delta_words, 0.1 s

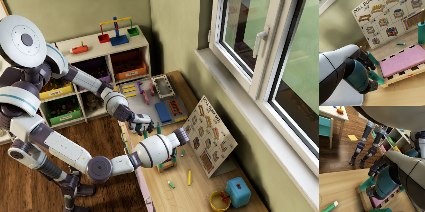R -63 1431 985, 0 100 -1, -93 0 37, 35, tips 21 31 153, 34 86 155, 9 86 155. L -157 1430 1189, -1 100 0, -85 0 -52, 36, tips 21 -30 153, 33 -86 155, 9 -86 154. Base. Camera 1564, -3 71 70, 100 5 0

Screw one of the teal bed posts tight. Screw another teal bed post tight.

R near 2 tipaway 0 close 2t500502500i500498500m500497500 L right 1 near 2 close 3t500498500i500503500m500502500 B500500500
